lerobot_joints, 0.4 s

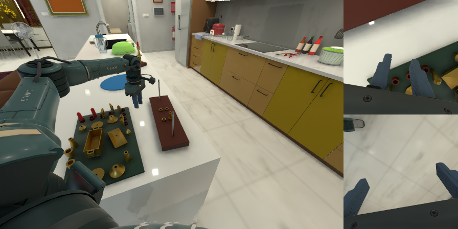R joints 126 29 -116 67 -59 96 -67, 541 -217 315, 0 -1 -100, 98 18 0, 110. L joints 99 62 -107 66 -83 83 -73, 508 504 98, 0 1 -100, -97 -25 0, 30. Torso joints 447. Base. Head 32 38. Camera 102 46 487, 67 42 -62, 53 -85 0
{"right_j1.pos": 126.3, "right_j2.pos": 28.6, "right_j3.pos": -116.3, "right_j4.pos": 67.2, "right_j5.pos": -59.2, "right_j6.pos": 96.3, "right_j7.pos": -67.5, "right_grip.pos": 100, "left_j1.pos": 98.8, "left_j2.pos": 62.3, "left_j3.pos": -107.5, "left_j4.pos": 65.7, "left_j5.pos": -82.7, "left_j6.pos": 83.1, "left_j7.pos": -73.0, "left_grip.pos": 28, "t1.pos": 446.6, "forward.pos": 0.0, "left.pos": 0.0, "turn_left.pos": 0.0, "pan.pos": 32.1, "tilt.pos": 38.1}

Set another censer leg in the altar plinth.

{"right_j1.pos": 126.3, "right_j2.pos": 28.6, "right_j3.pos": -116.3, "right_j4.pos": 67.2, "right_j5.pos": -59.2, "right_j6.pos": 96.3, "right_j7.pos": -67.4, "right_grip.pos": 100, "left_j1.pos": 95.7, "left_j2.pos": 64.6, "left_j3.pos": -106.2, "left_j4.pos": 50.6, "left_j5.pos": -81.2, "left_j6.pos": 83.2, "left_j7.pos": -73.8, "left_grip.pos": 28, "t1.pos": 446.6, "forward.pos": -0.1, "left.pos": 0.1, "turn_left.pos": 0.0, "pan.pos": 32.1, "tilt.pos": 38.1}
